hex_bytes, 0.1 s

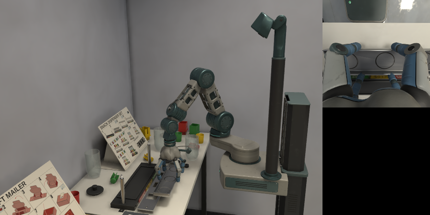R 20 775 1458, 0 100 0, -87 0 -49, 113, tips 0 -66 157, 66 0 158, 0 65 158, -65 0 157. Base. Camera 851, -1 28 96, 100 4 0

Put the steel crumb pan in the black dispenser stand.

73F8C07C280B7F87FE63E800800800800800800800800800800800800800800800
